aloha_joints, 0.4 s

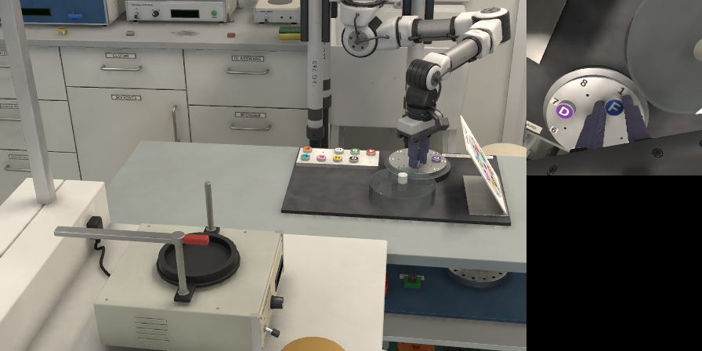R joints -78 100 90 114 81 86 97, 659 161 60, -1 0 -100, 74 -67 -1, 24. Torso joints 623. Camera 2354 97 909, -87 -17 -47, -17 98 -4
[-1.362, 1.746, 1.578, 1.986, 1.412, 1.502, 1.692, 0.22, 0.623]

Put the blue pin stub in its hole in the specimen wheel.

[-1.361, 1.736, 1.595, 1.988, 1.429, 1.491, 1.690, 0.00, 0.623]
